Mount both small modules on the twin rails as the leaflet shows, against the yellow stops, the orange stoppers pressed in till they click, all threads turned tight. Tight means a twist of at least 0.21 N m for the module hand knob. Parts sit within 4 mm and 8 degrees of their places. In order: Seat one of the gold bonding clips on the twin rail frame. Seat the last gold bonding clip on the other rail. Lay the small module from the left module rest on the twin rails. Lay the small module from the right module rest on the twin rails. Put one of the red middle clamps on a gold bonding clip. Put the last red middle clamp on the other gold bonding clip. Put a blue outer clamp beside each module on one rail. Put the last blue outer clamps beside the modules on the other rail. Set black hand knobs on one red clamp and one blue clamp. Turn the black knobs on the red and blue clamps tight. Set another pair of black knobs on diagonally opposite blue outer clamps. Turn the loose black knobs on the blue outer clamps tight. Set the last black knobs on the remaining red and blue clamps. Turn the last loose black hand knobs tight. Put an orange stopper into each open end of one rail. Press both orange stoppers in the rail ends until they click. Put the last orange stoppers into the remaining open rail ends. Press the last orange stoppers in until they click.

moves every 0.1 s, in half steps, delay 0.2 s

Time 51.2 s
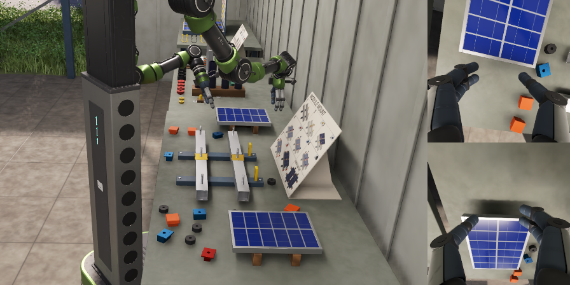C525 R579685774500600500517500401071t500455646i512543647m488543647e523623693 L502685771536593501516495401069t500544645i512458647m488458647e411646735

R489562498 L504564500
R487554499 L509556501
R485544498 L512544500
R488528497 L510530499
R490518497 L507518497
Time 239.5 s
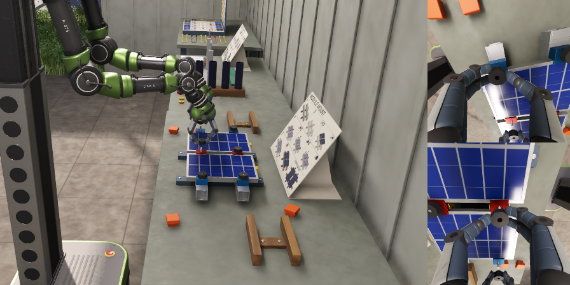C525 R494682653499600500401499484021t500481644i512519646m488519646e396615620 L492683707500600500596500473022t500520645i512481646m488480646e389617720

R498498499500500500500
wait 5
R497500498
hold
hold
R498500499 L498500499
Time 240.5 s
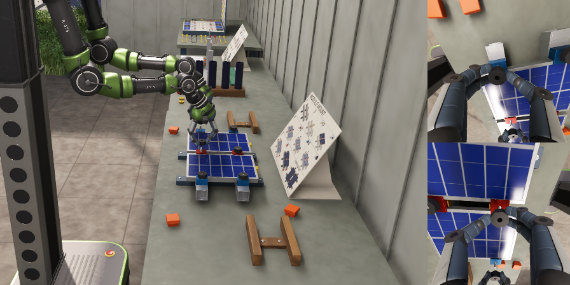C525 R494683654499600501402500481021t500481644i512519646m488519646e396615620 L492683707500600500596500474022t500520645i512481646m488480646e389617720

R498504496 L498504499
R498508496 L499508497
R498512496 L499512497
R498512499 L498512499
R498512499 L500512500
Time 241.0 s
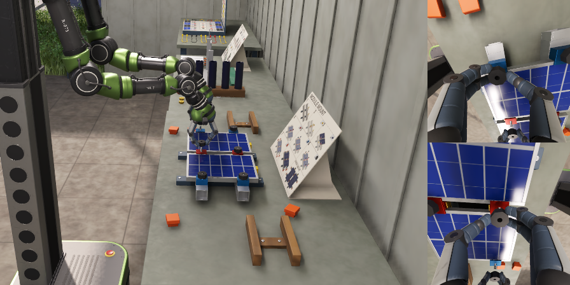C525 R494684653499600501402499481021t500481644i512519646m488519646e396616620 L492684706500600500596500474022t500520645i512481646m488480646e389617720

R498512499 L500512500
R498512499 L498512499
R498512499 L497512501
R498512499 L498512499i500508498
R498512499 L498510499
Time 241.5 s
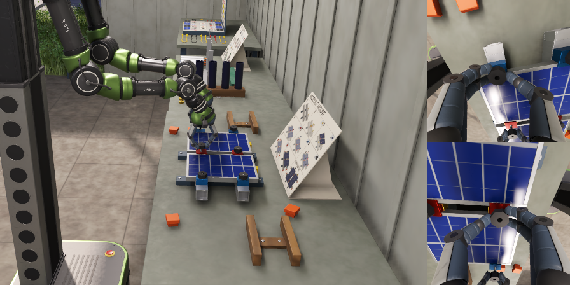C525 R494687653499600501402500481021t500481644i512519646m488519646e397615620 L492687706500600500596500474022t500520645i512481646m488480646e390616720

L498506499
hold
hold
L498500499
hold
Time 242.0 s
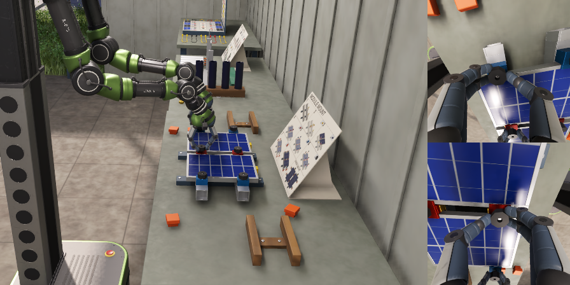C525 R494689653499600501402500481021t500481644i512518646m488519646e397615620 L492689706500600500596500474022t500520645i512481646m488480646e390616720

hold
L499502497
hold
Lt500490497m500511497
Lt500488496i500510497m500512496
Lt500486495i500511496m500513495
Li500512496m500514495
R498500499500504500500t500517493i500487495m500485494 L499500497500504500500t500483493i500514495m500516494
R499500497500528500500t500519492i500485494m500483493 L498500496500528500500t500481492i500516495m500518494
R499500497498556499500 L499500495500556500500t500480491i500516494
R499500497498588499500t500520492 L499500495500590500500t500480492m500518493
R499498497498612499500 L499500495500612500500
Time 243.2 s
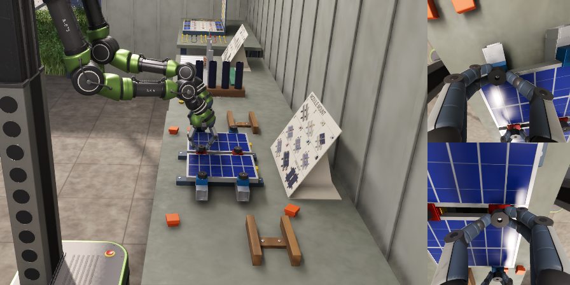C525 R494689653499600501401499489020t500481644i512518645m488519646e397615620 L492689706500600501594501466021t500519644i512482646m488480646e391616720

R499498497500630500500 L496500495498630499500
R499498497500640500500 L496500495498640499500
R499498497498646499500 L498500496497646501500
R499498497498648499500 L498500496497648501500
R499498497498648499500 L497500498499648502500
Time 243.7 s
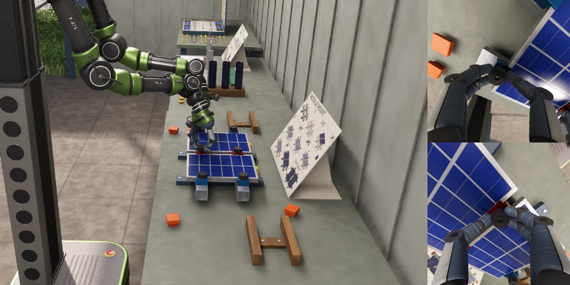C525 R493689653499600501434499575020t500481644i512518645m488519646e407611628 L492689706500600501526501403021t500519644i512482646m488480646e403613722

R499498497499646502500 L497500498499648502500
R498498499499646502500 L498500499499648502500
R498498499499648502500 L497498501501648503500
R500498500499648502500 L497498501502646501500
R500498500502648501500 L499498502502646501500
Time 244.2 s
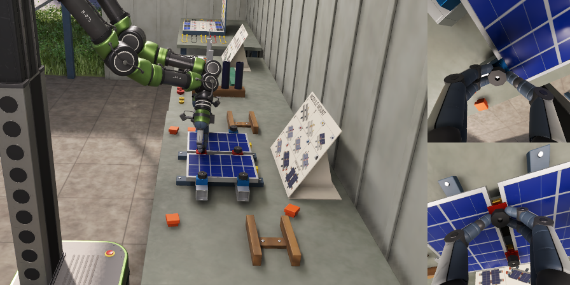C525 R493689653500600501524499597020t500481644i512519645m488519646e422602635 L491689706501600500435500424021t500519644i512482645m488480645e419605721

R501498498502648501500 L499498502502648501500
R501498498502648501500 L502498501502648501500
R501498498502648501500 L502498501503648499500
R501498498503648499500 L502498501503648499500
R501498498503650499500 L502498501504648498500
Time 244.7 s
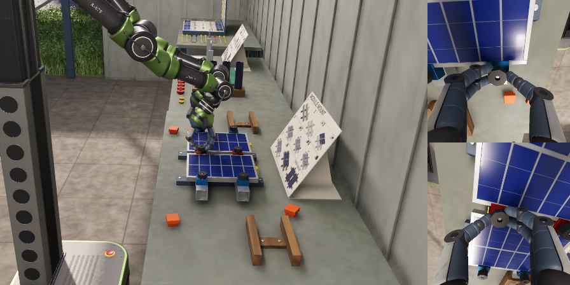C525 R493689653500600499597500526020t500481644i512518645m488519645e439589635 L491689706500600499402500520021t500519644i512482645m488481645e430597715

R501498498503650499500 L504498500504650498500
R501498498503650499500 L504498500504650498500
R503498499504648498500 L505498499504650498500
R502498497504648498500 L505498499502648497500
R502498497504650498500 L504498498502648497500
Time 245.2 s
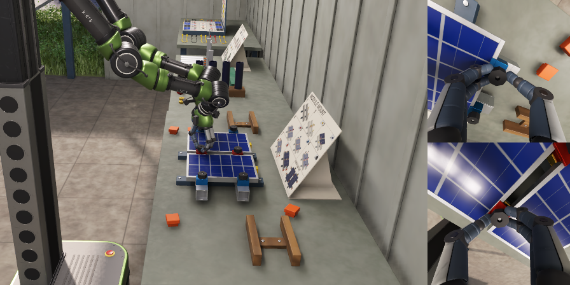C525 R493689654499600498569499428020t500481644i512518645m488519645e428600624 L491689707499600499471501596021t500520645i512482645m488481645e419605710

R502498497504650498500 L505498496500650496500
R502498497502650497500 L505498496500650496500
R502496497502644497500 L503498495500644496500
R500496496502638497500 L503498495500638496500
R502496497502622497500 L504498493499622495500
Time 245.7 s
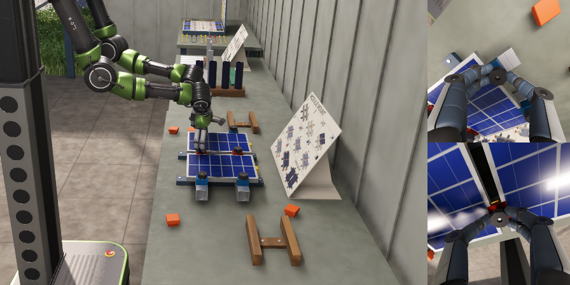C525 R493689653498600499460498408020t500481644i512518645m488519645e405613619 L492689707497600500577502563021t500520645i512482645m488481645e397615716

R502496497500600496500 L501498494499600495500
R502496497501568494500 L501496494499568495500
R501496498500538496500 L501496494499538495500
hold
hold
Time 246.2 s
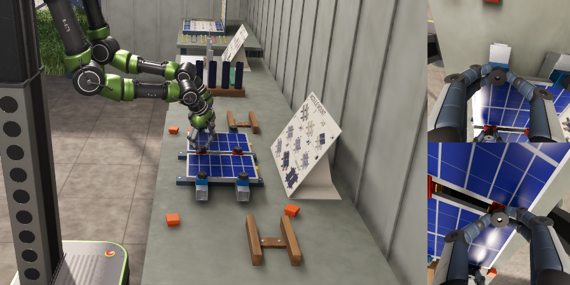C525 R494689653499600500413499451020t500481644i512518645m488519645e398615619 L492689707499600500600501504021t500520645i512482645m488481645e391616719

hold
R501496498501500498500
L498498499500500500500
hold
hold
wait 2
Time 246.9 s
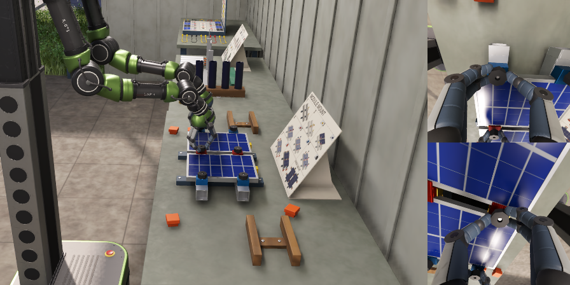C525 R494689653500600500411500455020t500481644i512518645m488519646e397615619 L492689707499600500600501500021t500520645i512482645m488481645e391616719

L498498499
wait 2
Rt500519492i500486495m500484494 Lt500481492i500514495m500517494
R501496498500498500500t500509497i500493498m500492498 L499498497500496500500t500490497i500507498m500508498
R501496498500490500500t500499500i500500501m500500501 L500498496501490498500t500501500i500500501m500500501
R500498500500468500500t500498500i500501500m500501500 L500498496501468498500t500502500i500499500m500499500
R498498499501440498500t500497500i500502500m500502500 L500498496500442500500t500503500i500498500m500498500
R498498499500410500500t500497500i500503499m500503499 L501500498500410500500t500503500i500497499m500497499
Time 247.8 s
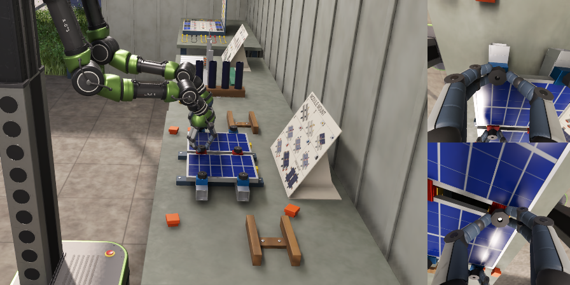C525 R494689653499600500412500452023t500480645i512520646m488520647e398615619 L492689707500600500600500503024t500521645i512481646m488479646e391616719

R498498499501388498500 L501498498500388500500
R499498502503372499500 L500498500501372498500m500499500
R497500501503362499500t500499500 L499496502501362498500i500499500
R499498502503358499500 L498498503503358499500t500501500i500498500
R497496501503356499500 L498496503503356499500m500499500
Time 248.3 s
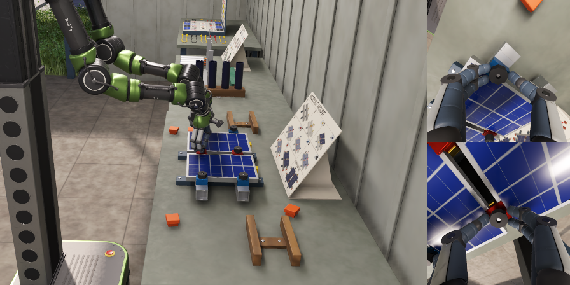C525 R493689653499600499465499406030t500476645i512523645m488523646e404613619 L492689706499600499574501568030t500524645i512478645m488476646e396615716

R497496501502356501500t500501500 L497496501503356499500i500498501
R496496500500356500500 L496496500502356501500t500501501i500498501m500498501
R496496500500358500500 L496498500502356501500
R496496500500358500500 L496498500499356502500t500501500
R496496500499356502500t500501499 L495496501499356502500
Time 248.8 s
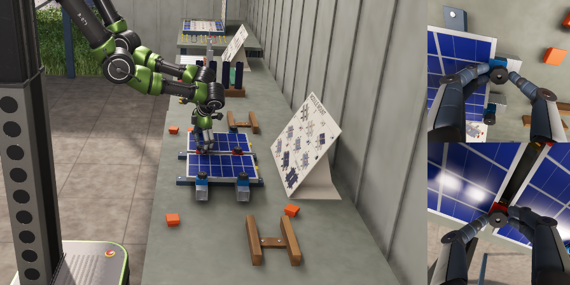C525 R494689653501600500564499423030t500476645i512523645m488524646e423604622 L492689706501600500478500598033t500526645i512475646m488475646e413608711

R497496498499356502500t500502499 L495496501499356502500
R496494500499356502500 L496496500499356502500
R494494499499356502500 L497496501499356502500
R495494497500356500500 L496496500499358502500
R495494497500356500500t500503499 L497496498499358502500
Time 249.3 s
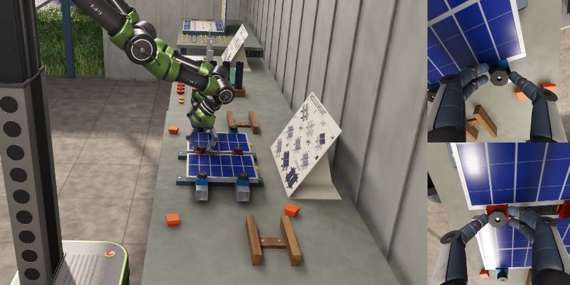C525 R494689653500600501599500517031t500475645i512523645m488524646e438590631 L492689706501600500404501529034t500526645i512475646m488474647e429598712

R495496497498356499500 L497498498500356500500
R495496497498358499500 L497496498500356500500
R498498496498358499500 L497498498500356500500
R499498497498356499500 L497498498497356501500
R498498499498356499500t500499501 L497498498497356501500
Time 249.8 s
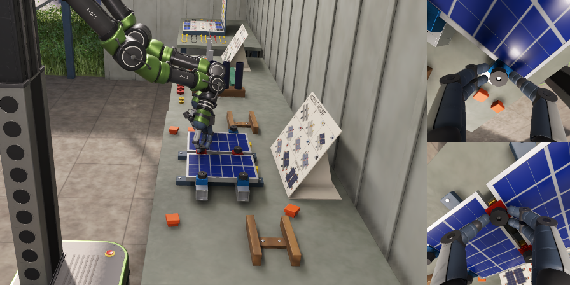C525 R494689653500600501525499597029t500477644i512523645m488524646e425600635 L492689706501600501434501425034t500526645i512475646m488474647e421604721

R497498498499356497500t500498501 L498498499498356499500
R497498498499356497500 L498498499498356499500
R497498498499358497500t500498501i500501501 L499498497499358497500
R499498497499378497500m500501501 L499496497499378497500
R501498498499404497500 L499498497499404497500
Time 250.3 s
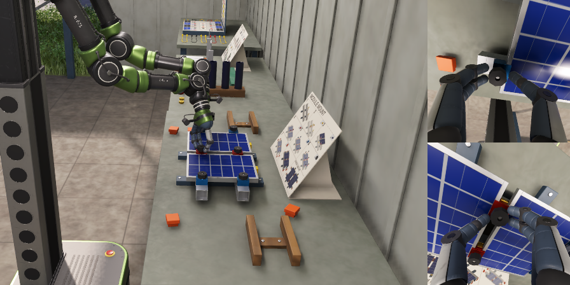C525 R494689653499600501436499577030t500476645i512523646m488524646e410610629 L492689706499600501523501403034t500526645i512475646m488474647e406612722

R501500498501440498500t500499500i500501500 L501498498499440497500
R500500500501470498500t500499500i500501500m500501500
R498500499
Rt500499500
hold
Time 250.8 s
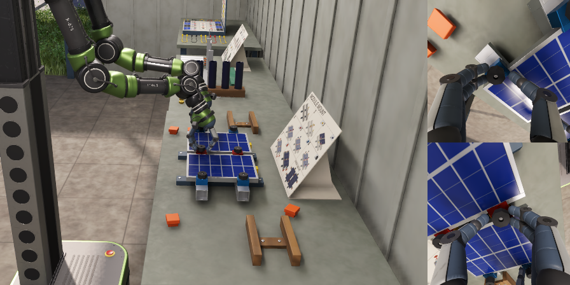C525 R494689653500600500405500531033t500474645i512525646m488525646e401614624 L492689705500600500571500429034t500526645i512475646m488474647e395615721

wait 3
L497498501
hold
hold
R497498501t500505500i500496500m500496500 L496496500t500496500i500505500m500505500
R497498501500504500500 L496496500500504500500
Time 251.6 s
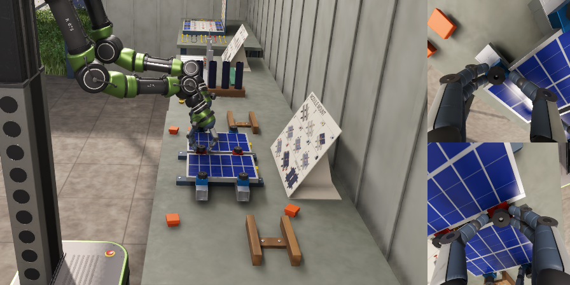C525 R494689653500600500405500531034t500473645i512525646m488525646e400614623 L492689706500600500571500429034t500526645i512475646m488474647e395615721

R497498501500508500500i500496500m500496500 L497496501500508500500t500496500i500505500m500505500
R498498499500518500500t500505500i500501500m500496500 L498498499500516500500t500496500i500505500m500506500
R498498499500538500500t500505500i500501500m500495500 L498498499500538500500t500496501i500499500m500506500
R498500499500562500500t500503499i500497499m500498499 L498498499500562500500t500501500i500501499m500501499
R497500498500594500500t500510496i500490497m500492497 L498500499502594501500t500492497i500508497m500507497
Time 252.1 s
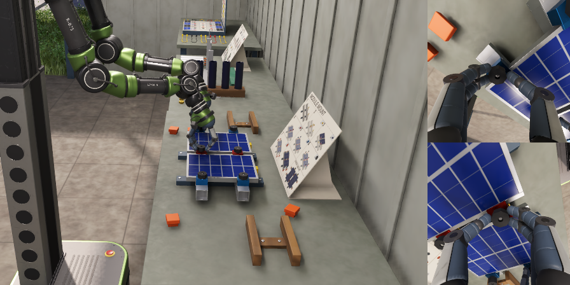C525 R494689653500600500407500537026t500479645i512523647m488522647e401614624 L492688706500600500566500425025t500522645i512479647m488479647e395615721

R497500498500618500500t500517492i500485495m500486495 L498500499500618500500t500484493i500516495m500513495
R497498498499634502500i500487496 L498498499500636500500t500478490i500520493m500517494
R496498500499640502500 L498496499497642501500
R496498500499642502500t500515494m500488496 L498496499499644502500i500519493
R497498501499644502500t500517493i500486496m500486495 L498496499499644502500
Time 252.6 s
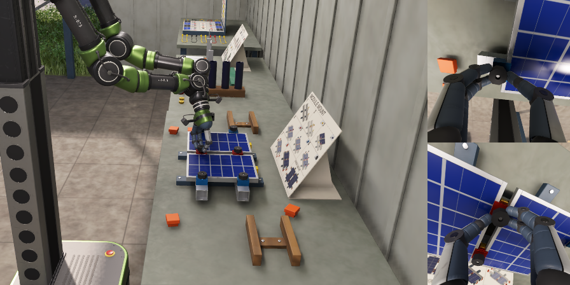C525 R494689653500600501458499591022t500481644i512520646m488520646e410610630 L491689706500600501497501400021t500519644i512480646m488482646e406612722

R497496501499642502500t500520491i500485495m500485494 L498496499499644502500
R497496501499642502500t500521491i500484495m500484495 L498496499499644502500
R497496501499642502500 L498496499501644503500
R499496502500644500500i500485495m500485495 L498496499501642503500
R499496502500644500500 L498494499501642503500
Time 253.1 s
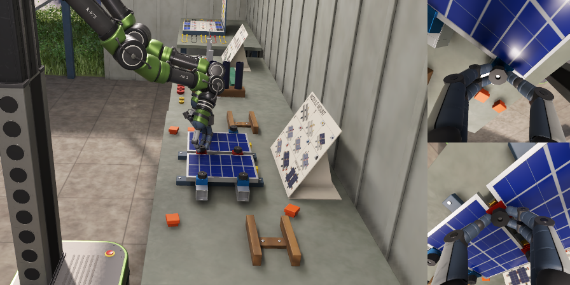C525 R493689653500600500557500583022t500481644i512520646m488519646e429597636 L491689706501600500412501452021t500520644i512481646m488483646e424602720

R499496502502644501500 L498494499502644501500
R501496503503644499500 L500496500502644501500
R501496503503644499500 L500496500502644501500
R502496501503644499500 L500496500502644501500
R502496501503644499500 L500496500503644499500
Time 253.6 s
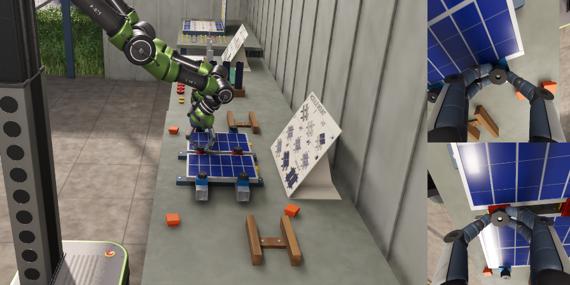C525 R493689653500600499598500483022t500480644i512519646m488519646e435594629 L491689707500600499420501559021t500520644i512481646m488483646e426600712

R504496500503644499500 L500496500503644499500
R504496500502644497500 L500494500504644498500
R503496499502644497500 L500494500504644498500
R503496499502644497500 L500494500501644498500
R504496498502644497500 L501496498501644498500
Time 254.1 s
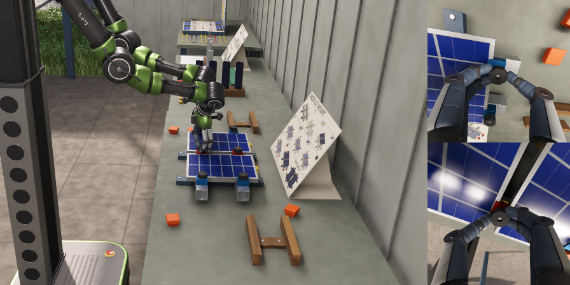C525 R493689654499600498545499411022t500480644i512519646m488519646e423604622 L492689707499600499501501600021t500520644i512481646m488483646e413608711

R504496498502644497500 L501496498501642498500
R502496497502640497500 L499494497502636497500
R502496497500632496500 L499494497500630496500
R502496497501614494500 L501494498500612496500
R502494497501592494500 L500494500500592496500
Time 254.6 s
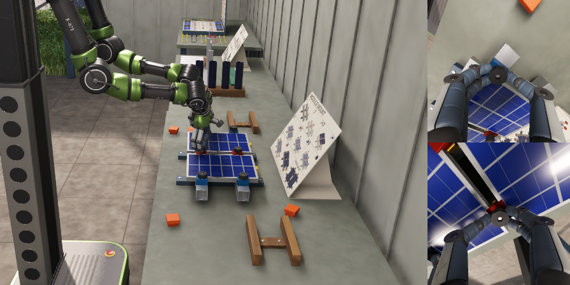C525 R493689654497600499439498421022t500480644i512519646m488519646e402614619 L492689706498600500590501543021t500520644i512481646m488483646e394616717

R502494497501562494500 L501494498500560496500
L501494498501532498500
hold
hold
hold
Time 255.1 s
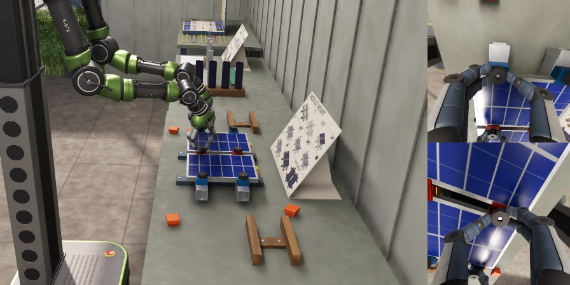C525 R494689654499600500411499454022t500481644i512520646m488519646e398615619 L492689706500600500600500501021t500519644i512480646m488483646e390616719

L498498499
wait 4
R499496497501498498500t500511496i500492497m500492497 L498496499500498500500t500489496i500510497m500508497
R499496497501490498500t500499500i500499500m500499500 L500494500500490500500t500499500i500501500m500501500
R499496497501468498500t500498500i500501500m500501500 L500494500500468500500t500502500i500499500m500499500
R499496497499442497500t500498500i500503500m500503500 L500496500500440500500t500503500i500498500m500498500
R498496499498410499500t500498500i500503500m500504500 L497498501500410500500t500504500i500497500m500497500
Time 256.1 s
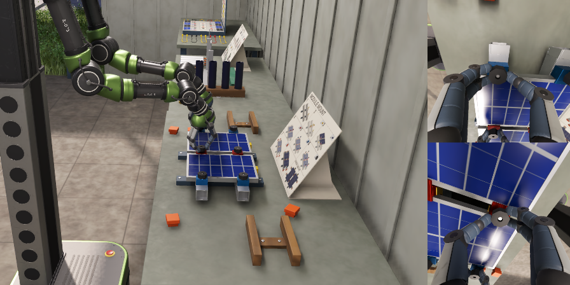C525 R494689653499600500412500452024t500479645i512521646m488520646e398615619 L492689706500600500600500504023t500520645i512479647m488481647e391616719

R498498499500388500500m500503500 L497498501502388501500
R499498502503372499500t500499500 L497498501503372499500
R499498502503364499500 L499498502503364499500m500498500
R499496502503358499500 L499498502503358499500i500499500m500497500
R497496501503356499500 L499498502503356499500t500501501
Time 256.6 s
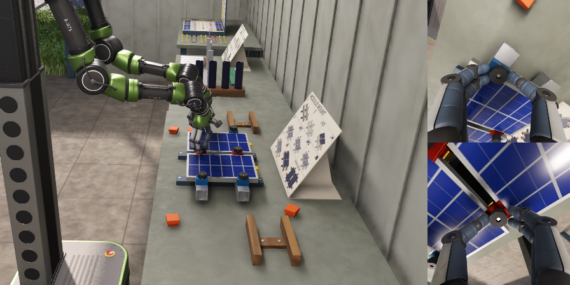C525 R493689653499600499456499410030t500476645i512523646m488523646e404613619 L492689706499600499580501560030t500524645i512476647m488478647e396615716

R497496501502356501500m500501500 L497498501502356501500t500502501i500499500
R496496500502356501500t500499500i500501500 L495496501502356501500
R496496500500356500500t500498500 L495496501500356500500m500499500
R496496500500356500500m500501500 L495496501500356500500
R496496500499356502500i500501500 L496498500499356502500
